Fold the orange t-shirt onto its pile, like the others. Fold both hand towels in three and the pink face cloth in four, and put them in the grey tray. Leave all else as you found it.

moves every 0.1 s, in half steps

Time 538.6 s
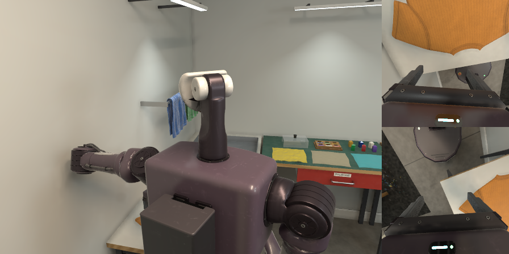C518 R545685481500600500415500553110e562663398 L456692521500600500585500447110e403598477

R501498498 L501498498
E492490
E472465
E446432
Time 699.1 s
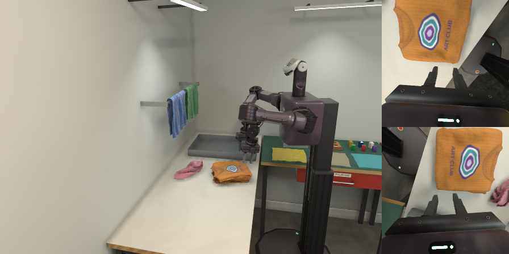C518 R583689702487599492404485476036e621601771 L582691654485599501598515516037e572591590

R479472542514482503500 L452480454504490502500
R479474544512484503503 L450482454504490502500
R479474544512486503500 L450484454502492502500
R481476542512488503500e512482503 L454486454502492502503
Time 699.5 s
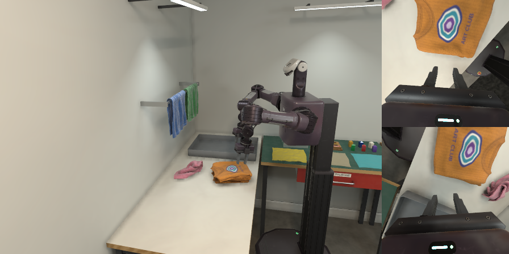C518 R579684711485599499408486464039e625598773 L572688645484599503596515522037e574589575

R485480533510490503500e510482503 L463488463502494502500
R490484523506492502500e506486500 L474490472502496502500
R497492512 L487494485
hold
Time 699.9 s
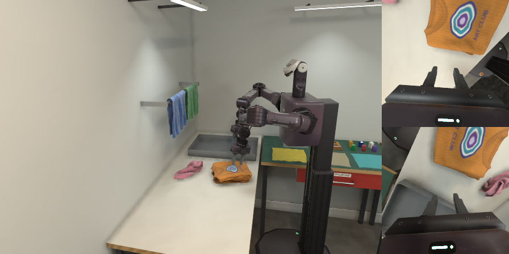C518 R576680718484599504411487457039e627596773 L565685638483598504595516526040e577589567

R502498500
hold
hold
hold
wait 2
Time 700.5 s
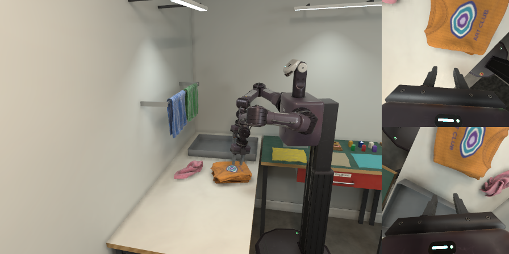C518 R576680718484599504411487457039e627596773 L565685638483598504595516526040e577589568

R500498496
hold
hold
hold
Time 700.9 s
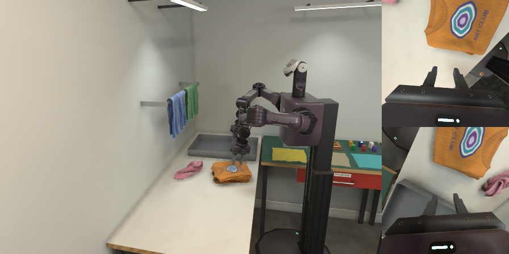C518 R575680718484599504411487457039e627595773 L565685638483598504595516526040e577589568

B503502496
B512508485
B524516471
R496500496502500500500 L493502495 B534522460
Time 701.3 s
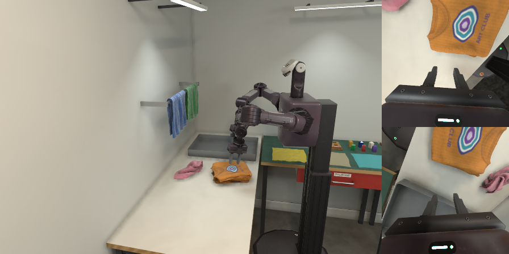C518 R573680720484599505408487463039e627595772 L558685641482598505597516520040e568589569

B538525457
B535523459
B527518467
R513496501 B515510481
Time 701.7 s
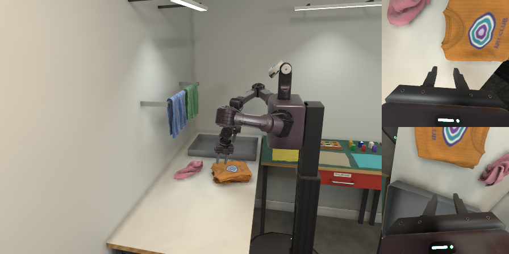C518 R565681721485599508404488473039e627595767 L540686645484599507598515509040e543589573

hold
hold
hold
hold
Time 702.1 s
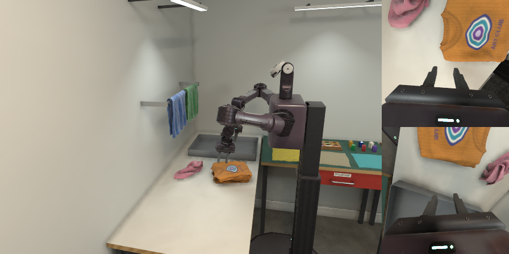C518 R568680722484598507405487473039e627595767 L543685646483598507598516509040e542589574

R493502498
hold
hold
hold
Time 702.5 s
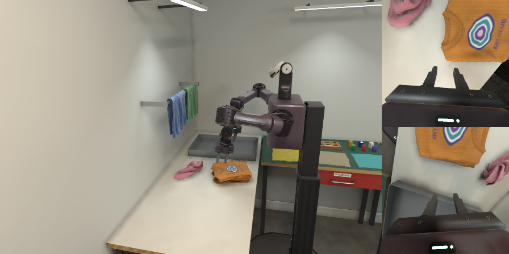C518 R566680722485599508404487473039e627595767 L541685645484598507598516509040e541589574

hold
hold
R497498497498508501500
R495498495496516501500 L497498497
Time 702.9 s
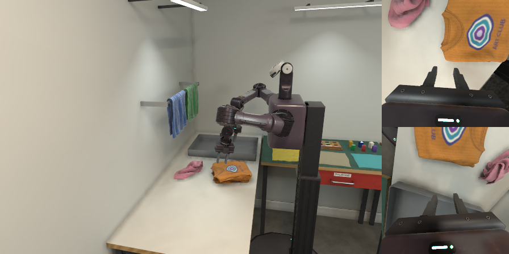C518 R566680722485599507404487476039e627595767 L542685646484598507598516509040e541589574

R495498495497524503500 L495498497501502502500
R494496493495530503500 L495496497
R492496494493534504500 L497496497499502502500
R490496494493534504500 L495496495499504502500
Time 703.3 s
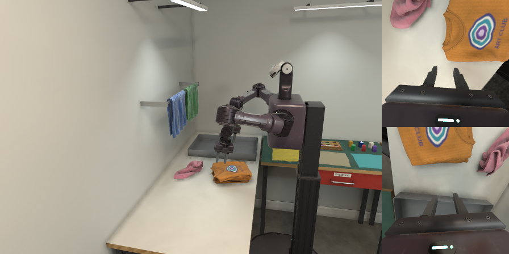C518 R564680721484598506401484498039e626596767 L540685645482598507598517508040e541588574

R490496494495534503500 L495496495499504504500
R490496492495534503500 L495496497
R490496492493534504500 L495496497501502502500
R492496492493532504500 L493494498501502502500
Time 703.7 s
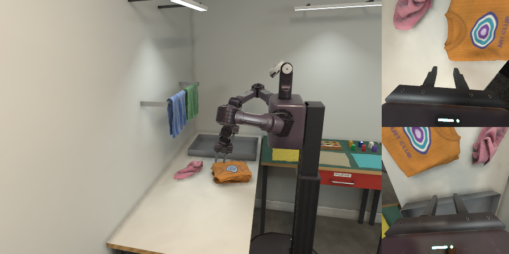C518 R562679720483598506405482525039e624596767 L539684645481598507598519505040e542588573

R492496492494532502500 L493494498499502502500
R490496492494534502500e484490496 L493496496499502502500
R490496492493534504500e488484493 L493496496501502502500
R490496492493534504500e490482494 L495496497501502504500
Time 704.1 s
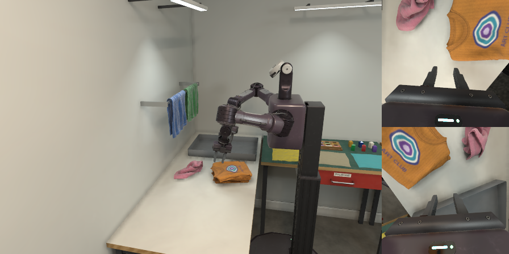C518 R559679719483598505415482549039e621594766 L537683645479598507598521504040e542587573

R490496492495534503500e486490495 L495496497
R490496494495532503500e486496495 L495496497499502502497
R490496494495532503500e489496497 L493494496499504502497
R490496492493534504500 L493494498
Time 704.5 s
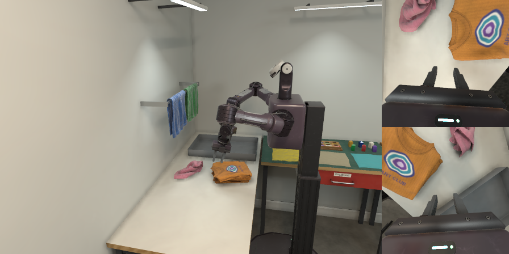C518 R556678718481598505433483573039e619592765 L535682644477597506597523501040e542587573

R490496492493534504500 L493496498501502502500
R490496492495534503500 L493496496501502504500
R490496492495534503500 L493496496499502504500
R490496492493532504500 L493494496499502502500
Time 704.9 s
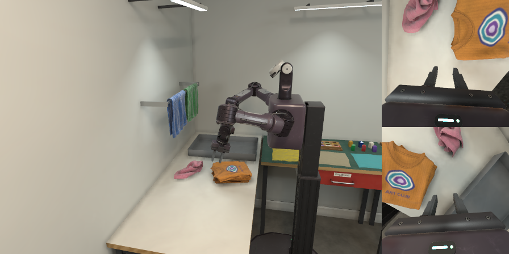C518 R554678716480598505455486588039e617592764 L533682644475597507597525500037e542586572

R490496492491532506500 L493494498499504504500
R490496492490532509500 L493496498502504508500
R490496492490532509500 L493496498502502508500
R492498492490532509500 L493494496500502508500
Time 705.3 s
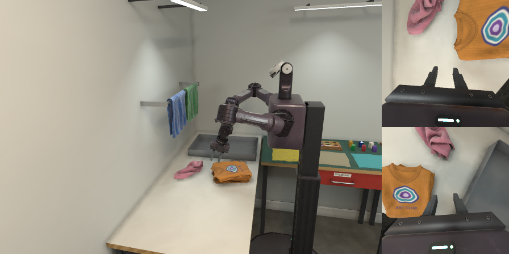C518 R551677715475597503479491597039e617594764 L531681644470595508595530498037e543586572

R490498492490530509500 L491496496500502508500
R490496492490530509500 L491496496500502508500
R487496491490532509500e498498501 L493496496500504508500
R489496490490530509500 L493494496502504508500
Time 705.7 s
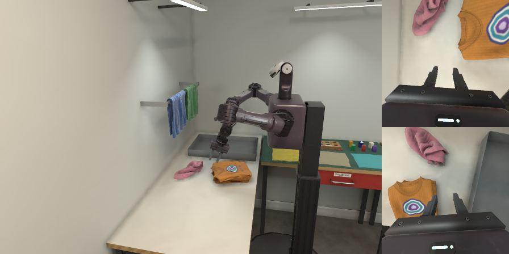C518 R548677714470595502504499600039e618594765 L529680643465593509593536495037e543585571

R496496493495518505500 L497496497502502506500
hold
R502500499
R502500499
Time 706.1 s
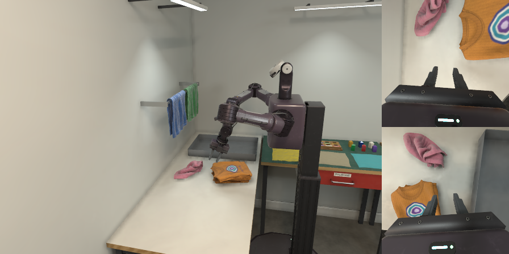C518 R547677713468595503509500600039e617595765 L528680643463592509593538495037e543585571

hold
hold
R497496495495514503497 L495498497501500502500
R489496490491526506500 L491496496502502506500
R487498491490530509500 L491494496502502508500
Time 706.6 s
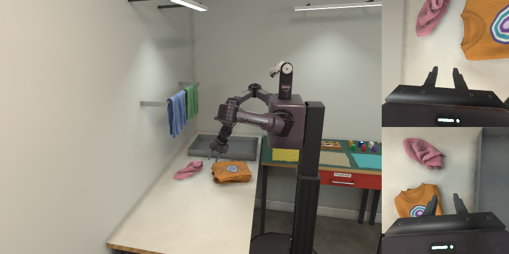C518 R546677713466594503519504598038e617595764 L527680643461592510592539495037e543585571

R487496491490532511500 L491494496500502508500
R489496490490532509500 L491496496500504508500
R489496490490532509500 L491496498502504508500
R487496491490532509500 L491494496503502510500
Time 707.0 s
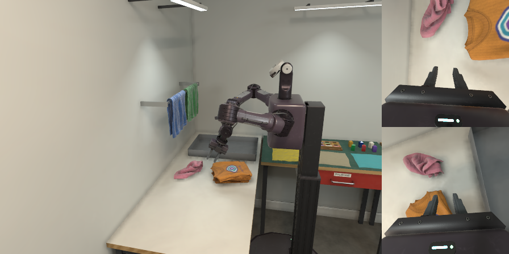C518 R543676711461592504542514590036e615596764 L525679643456589511589545493037e543585570

R489496490490532509500 L491494496501502510500
R490496492490532509500e483496492 L491494496500504508500
R489496490490530509500 L491494498500504508500e502494499
R487496491490532509500 L489494497502502508500
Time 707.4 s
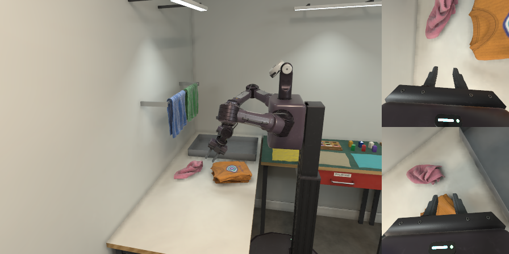C518 R541676710457590507559522578036e612596763 L522678643451586513586550491037e544584569

R487496491490532509500 L489494499502502508500
R487496491490532509500 L491494498500502508500
R487496491490530511500 L491494498500504508500
R487496489488526516500 L489494499501504512500
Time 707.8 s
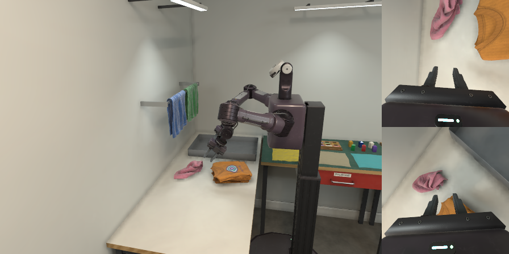C518 R537675708452587512575534556036e607596760 L519677642446583514582556489037e544584569

R484494488487522520500 L487492497502502516500
R482492488485520523500 L487492499503502518500
R482492486486520524500 L485490500503502518500
R480492487486520524500 L484490500501502518500
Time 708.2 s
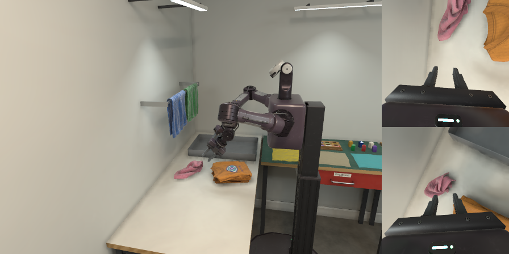C518 R532674705440579512576552539036e608599761 L516675642436575517574566489037e544584569

R480492487486518524500 L483490498501502520500
R480492487486518526500 L483490498503502520500
R481492484486518526500e493512496 L484490500503502518500e499498504
R479490485484518525500e489508497 L483490498503502518500
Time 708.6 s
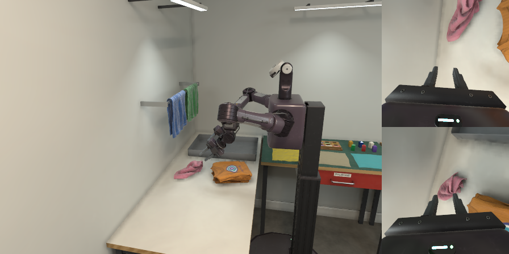C518 R528673702427567513569570522036e607602761 L512673642426565519564576489037e543585570

R479490485484518525500e488514495 L484488500501502520500
R479490485486520524500e480520489 L484488500501502518500
R479488485486520526500 L484488500503502518500
R479488483486518526500 L483490498503502518500
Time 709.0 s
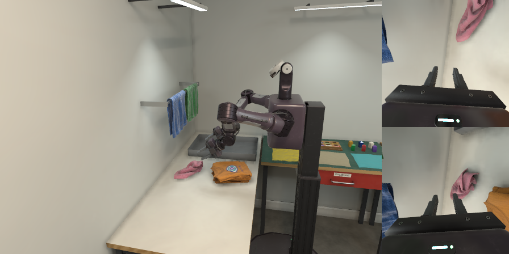C518 R522671700418554518555583503036e603605759 L507671643418553521552585489037e543585572

R479490485486518524500 L485490500503504518500
R484490486489514520500 L488488501502502516500
R491492490493510514500 L492490500501502512500
R497494495496504507500
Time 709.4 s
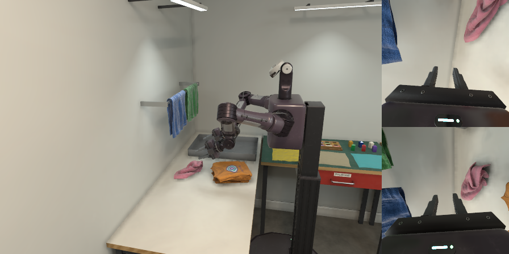C518 R518669697413543523542590490036e599608756 L504669643413543523542590489037e543584573

hold
hold
hold
R501498498
hold
